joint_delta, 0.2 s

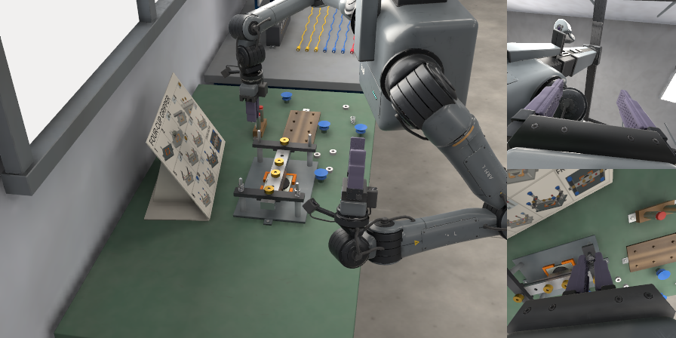R joints 43 78 -57 117 -81 -15 -33, 347 -413 168, 1 -1 -100, -37 -93 0, 15. L joints -42 8 16 133 6 95 24, 175 294 479, -10 -30 95, 20 93 32, 94. Torso joints 567. Base. Camera 427 1382 1191, -3 -83 -56, -100 7 -4

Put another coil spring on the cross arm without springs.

R493498497529498494554485 L500501500500500500499500 B500500500
